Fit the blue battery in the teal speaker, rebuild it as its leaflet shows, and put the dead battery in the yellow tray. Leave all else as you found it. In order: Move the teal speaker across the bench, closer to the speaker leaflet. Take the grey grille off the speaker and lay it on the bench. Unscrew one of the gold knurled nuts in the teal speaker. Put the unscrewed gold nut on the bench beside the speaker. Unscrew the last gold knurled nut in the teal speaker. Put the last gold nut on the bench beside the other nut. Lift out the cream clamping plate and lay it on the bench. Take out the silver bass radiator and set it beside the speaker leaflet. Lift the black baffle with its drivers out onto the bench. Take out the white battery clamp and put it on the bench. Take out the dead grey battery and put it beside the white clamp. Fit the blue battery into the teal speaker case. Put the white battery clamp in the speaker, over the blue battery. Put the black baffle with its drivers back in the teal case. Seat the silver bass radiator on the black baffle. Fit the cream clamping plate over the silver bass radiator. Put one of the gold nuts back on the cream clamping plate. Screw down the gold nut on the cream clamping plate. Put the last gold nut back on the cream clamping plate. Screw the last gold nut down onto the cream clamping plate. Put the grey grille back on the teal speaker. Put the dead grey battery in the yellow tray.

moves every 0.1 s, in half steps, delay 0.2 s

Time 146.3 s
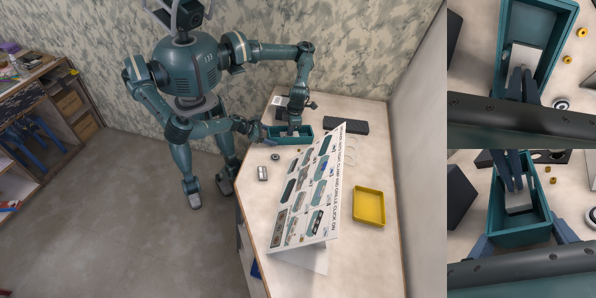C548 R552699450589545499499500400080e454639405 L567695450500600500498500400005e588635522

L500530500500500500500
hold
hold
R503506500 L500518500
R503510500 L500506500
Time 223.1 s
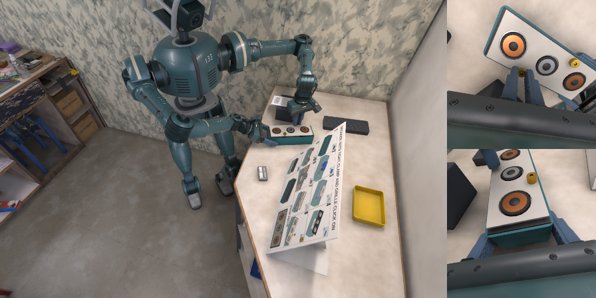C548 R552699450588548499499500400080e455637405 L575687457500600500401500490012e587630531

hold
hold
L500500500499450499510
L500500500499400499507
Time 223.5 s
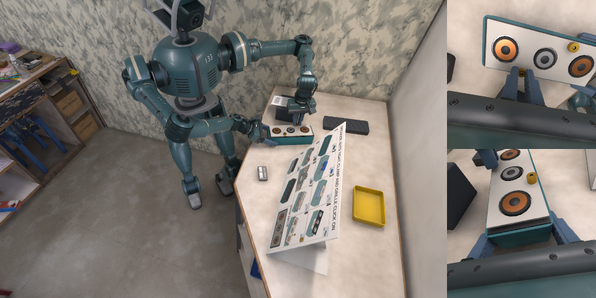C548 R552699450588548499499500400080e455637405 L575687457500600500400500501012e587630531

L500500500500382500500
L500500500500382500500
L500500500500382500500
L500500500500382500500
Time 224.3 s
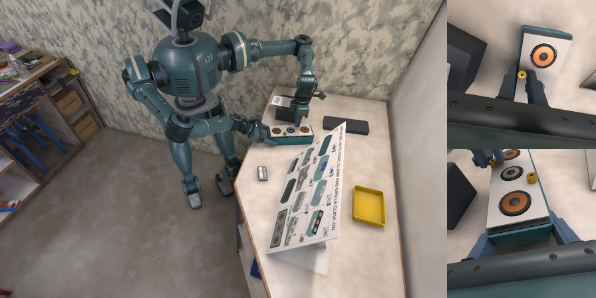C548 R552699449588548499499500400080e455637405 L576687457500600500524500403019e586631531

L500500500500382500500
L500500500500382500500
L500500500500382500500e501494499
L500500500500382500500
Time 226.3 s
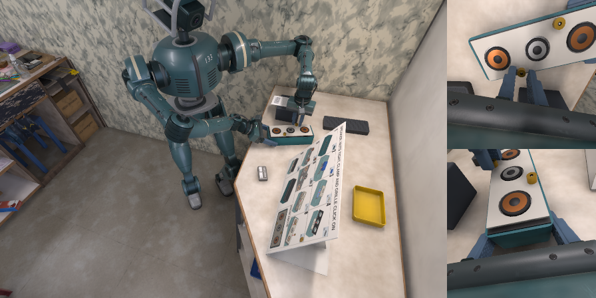C548 R552699449588548499499500400080e455637405 L575687457500600500411500545019e587631531

L500500500500550500490
L500500500500600500500
L500500500500616500500
L500500500500618500500
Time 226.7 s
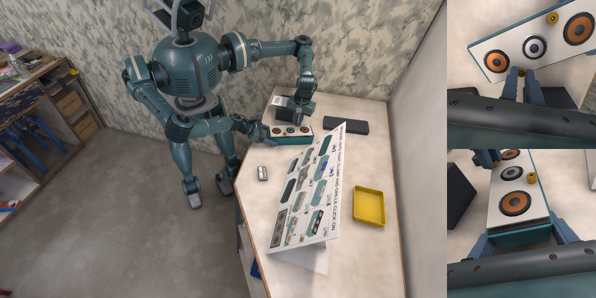C548 R552699449588548499499500400080e455637405 L576687457500600500433500574012e587631531

L499500501500618500496
L499500501500618500500
L499500501500618500500
L499500501501618501500
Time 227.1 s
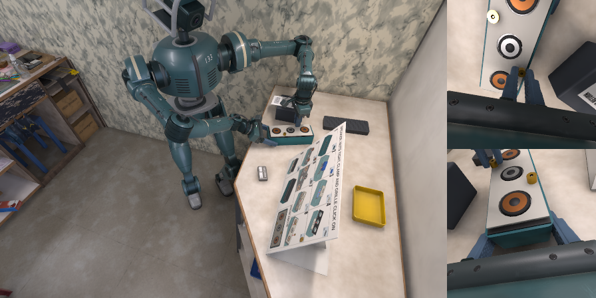C548 R552699449588548499499500400080e455637405 L576687456501600499526500596012e586631531

L499500501501618501500
L499500501500620500500e501492499
L501500501501620499500
L501500501501618499500
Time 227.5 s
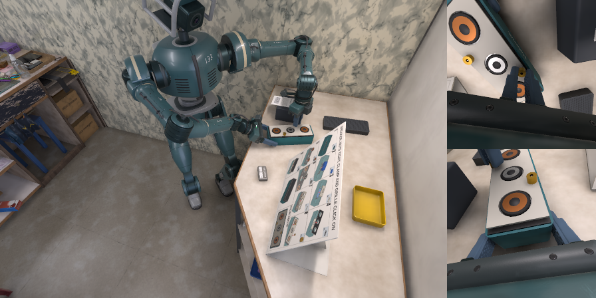C548 R552699450588548500500500400080e455637405 L575687456500600500587500549012e587630531

L501500501500616500500
L501500501500618500500
L501500501501618499500
L501500501500618497500
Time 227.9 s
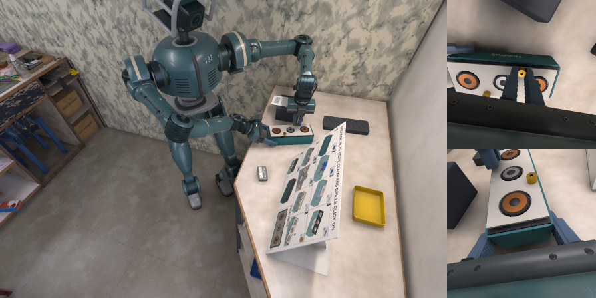C548 R552699450588548499499500400080e455637405 L575687456500600500593500463012e587630531

L503500500499618499500
L503500500500618500500
L503500500500618500500
L503500500499618499500
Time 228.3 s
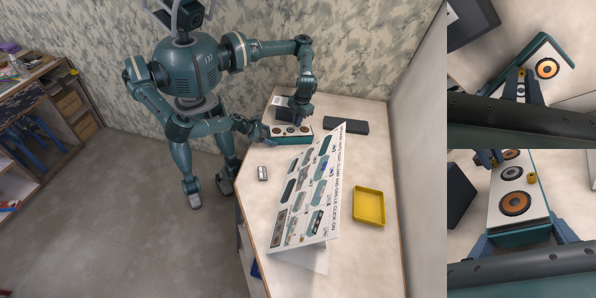C548 R552699450588548499499500400080e455637405 L575687457500600500529500404012e587631531

L503500500499618499500
L503500500499618499500
L503500500499618499500
L501500499499618499500
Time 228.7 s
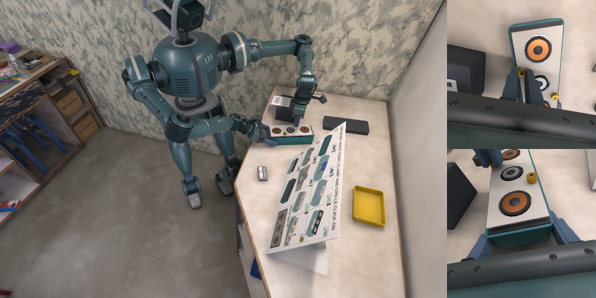C548 R552699450588548499499500400080e455637405 L575687457500600500444500417012e587630531

L501500499499618499500
L501500499500610500500
L501500499500568500500
L501500499500524500500
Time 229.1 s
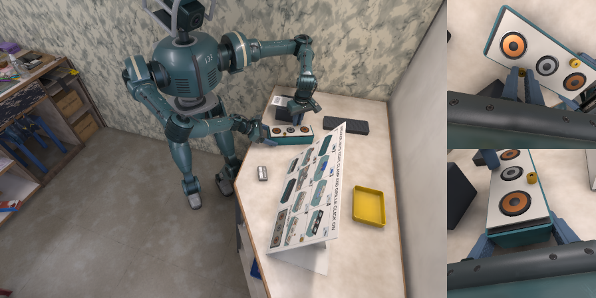C548 R552699450588548499499500400080e455637405 L575687457500600500400500496012e587630531

hold
hold
L500500500499450499510
L500500500500400500507
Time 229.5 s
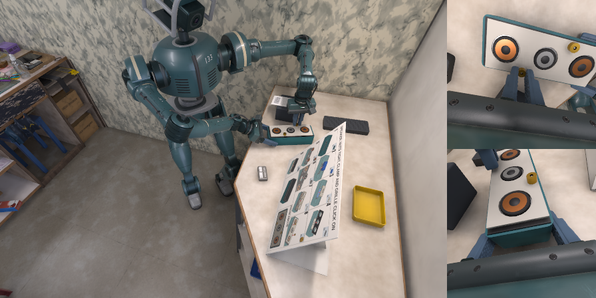C548 R552699449588548499499500400080e455637405 L575687457500600500400500500012e587631531

L500500500500384500500
L499500499500382500500
L499500499500382500500
L500500500500382500500
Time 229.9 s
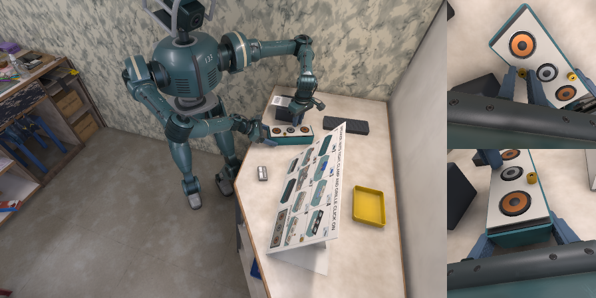C548 R552699449588548499499500400080e455637405 L575687457500600500431500428019e587631531

L500500500500382500500
L500500500500382500500e501494499
L500500500500382500500
L500498500500382500500
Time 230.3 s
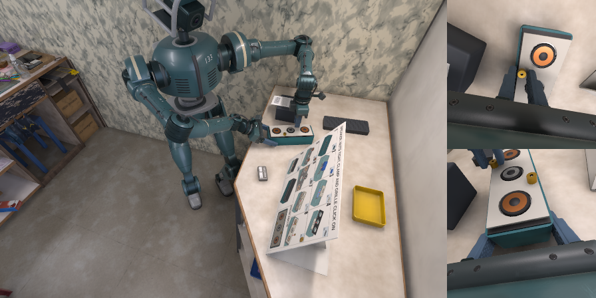C548 R552699449588548499499500400080e455637405 L575688457500600500513500401019e587630531

L500500500500382500500
L500500500500382500500
L500500500500382500500
L500500500499382501500
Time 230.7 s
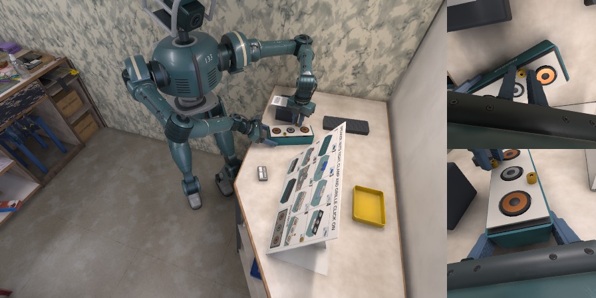C548 R552699449588548499499500400080e455637405 L575687457501600500591499458019e587630531

L500500500499382501500
L500500500500382500500
L500500500501382501500
L500500500500382500500
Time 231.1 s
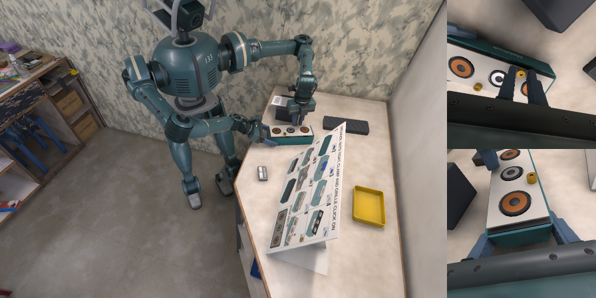C548 R552699449588548499499500400080e455637405 L575687456501600500590500545019e587631531

L500500500500382500500
L500500500499382501500
L500500500499382501500
L500500500500382500500
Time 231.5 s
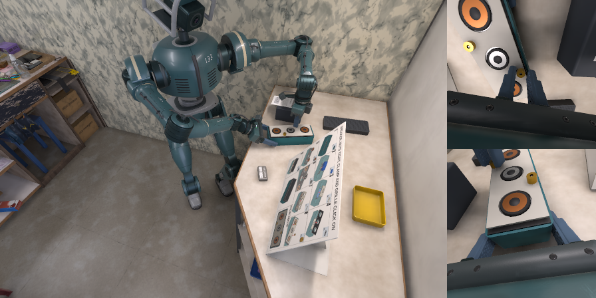C548 R552699449588548499499500400080e455637405 L576687456500600500532500595019e587631531

L500500500500382500500
L500500500500382500500
L499500501500382500500
L500500500500390500500
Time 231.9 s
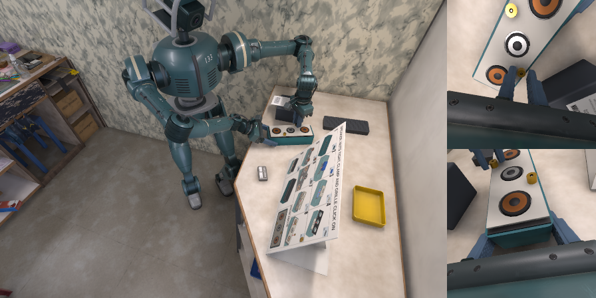C548 R552699449588548499499500400080e455637405 L575687457500600500437500578019e586631531

L500500500500430500500
L500500500
hold
L500500500500500500500
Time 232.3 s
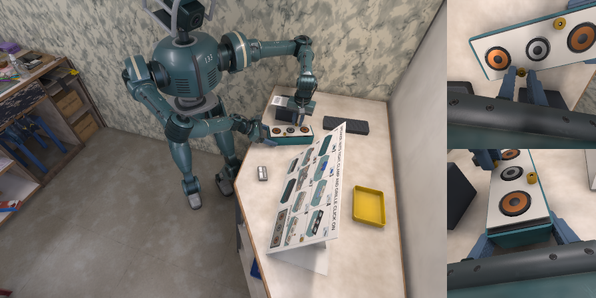C548 R552699449588548499499500400080e455637405 L575687457500600500411500545019e586631531

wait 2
L500500500500550500490
L500500500500600500500
L500500500500616500500
L500500500500618500500
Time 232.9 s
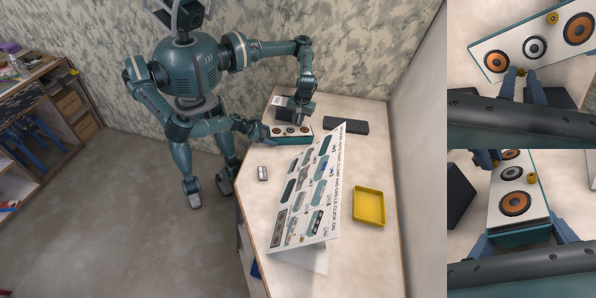C548 R552699449588548499499500400080e455637405 L576687456500600500441500581012e586631531

L500500500500620500500
L499500501500618500496e501490499
L499500501500618500500
L499500501500618500500
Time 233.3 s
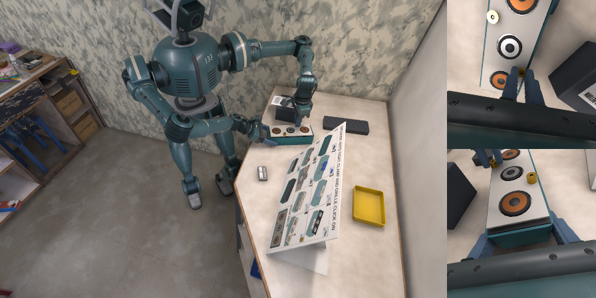C548 R552699449588548499499500400080e455637405 L576687456501600500527500596012e587630531

L499500501500618500500
L500500503501618499500
L500500503501618499500
L501500501503618500500
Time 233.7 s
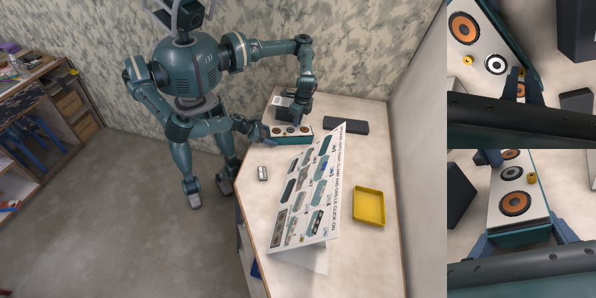C548 R552699450588548500500500400080e455637405 L575687456500600499587500549012e587630531

L501500501501618499500
L501500501500618500500
L501500501500618500500
L503500500501618499500
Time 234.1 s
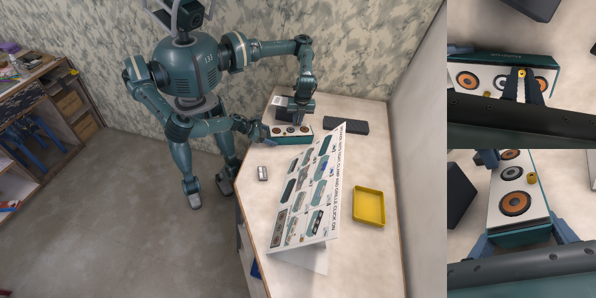C548 R552699450588548500500500400080e455637405 L575687456500600500593500463012e587630531

L503500500501618499500
L503500500499618499500
L503500500499618499500
L503500500499618499500
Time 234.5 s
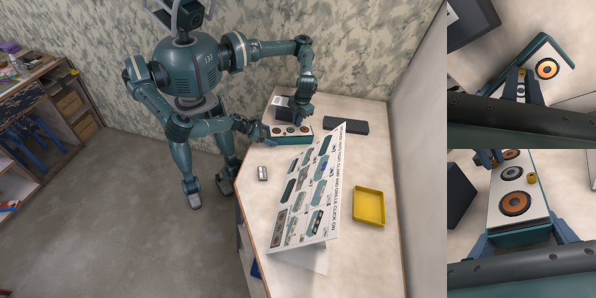C548 R552699450588548499499500400080e455637405 L575687457500600500530500404012e587630531

L503500500500618500500
L503500500500618500500
L501500499499618499500
L501500499499618499500
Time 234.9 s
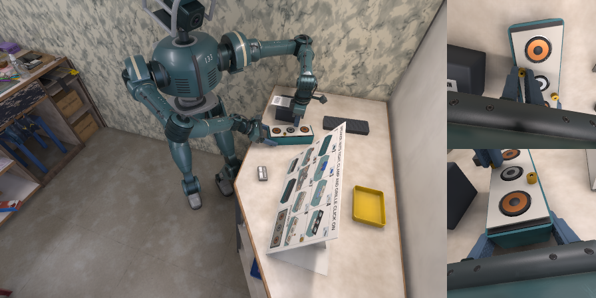C548 R552699450588548499499500400080e455637405 L575687457499600500444500417012e587631531

L501500499499618499500
L501500499500610500500
L501500499500568500500
L501500499500524500500
